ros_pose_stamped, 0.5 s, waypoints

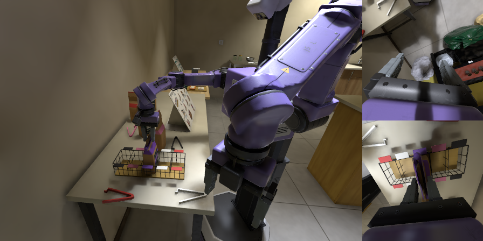R 554 -42 1011, -1 0 -100, 93 -36 -1, 26. L 440 420 1137, 0 0 -100, -51 86 0, 94. Base. Camera 610 603 1440, -27 -84 -47, -96 29 2
right_pose: {position: {x: 0.5543, y: -0.0420, z: 1.0112}, orientation: {x: -0.824, y: -0.566, z: 0.003, w: 0.003}}
right_gripper: {position: 0.0257}
left_pose: {position: {x: 0.4402, y: 0.4195, z: 1.1370}, orientation: {x: -0.267, y: 0.964, z: -0.001, w: 0.001}}
left_gripper: {position: 0.0940}
base: {forward: 0.0000, left: 0.0000, turn_left: 0.000}

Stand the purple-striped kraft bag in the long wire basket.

right_pose: {position: {x: 0.5548, y: -0.0411, z: 1.0047}, orientation: {x: -0.824, y: -0.566, z: 0.001, w: 0.007}}
right_gripper: {position: 0.0000}
left_pose: {position: {x: 0.4404, y: 0.4194, z: 1.1370}, orientation: {x: -0.267, y: 0.964, z: -0.001, w: 0.001}}
base: {forward: 0.0000, left: 0.0000, turn_left: 0.001}
